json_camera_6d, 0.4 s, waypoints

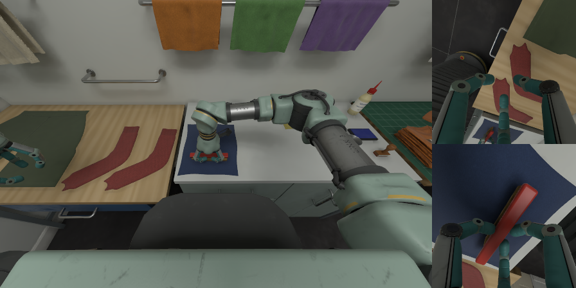R -29 59 623, 0 62 79, 0 79 -62, 25, tips 0 -24 133, 16 10 132, -16 10 132. L -546 70 413, 1 61 79, -85 -42 33, 39, tips 0 27 147, 24 -14 147, -24 -14 147. Base. Head 0 52. Camera 970, 0 -62 -79
{"right": {"position": [-0.029, 0.059, 0.623], "rotation": [1.000, 0.001, 0.002, 0.000, 0.786, -0.618], "gripper": 0.025, "thumb": [0.000, -0.024, 0.133], "index": [0.016, 0.010, 0.132], "middle": [-0.016, 0.010, 0.132]}, "left": {"position": [-0.546, 0.070, 0.413], "rotation": [-0.533, 0.671, -0.516, -0.846, -0.417, 0.331], "gripper": 0.039, "thumb": [0.000, 0.027, 0.147], "index": [0.024, -0.014, 0.147], "middle": [-0.024, -0.014, 0.147]}, "base": [0.000, 0.000, 0.000], "head": [-0.002, 0.902]}

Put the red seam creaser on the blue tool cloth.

{"right": {"position": [-0.028, 0.066, 0.631], "rotation": [1.000, 0.001, 0.006, 0.003, 0.787, -0.617], "gripper": 0.011, "thumb": [0.000, -0.021, 0.131], "index": [0.015, 0.007, 0.131], "middle": [-0.016, 0.006, 0.131]}, "left": {"position": [-0.546, 0.070, 0.413], "rotation": [-0.533, 0.671, -0.516, -0.846, -0.417, 0.331], "gripper": 0.040, "thumb": [0.000, 0.028, 0.147], "index": [0.025, -0.014, 0.147], "middle": [-0.025, -0.014, 0.147]}, "base": [0.000, 0.000, 0.000], "head": [-0.003, 0.902]}
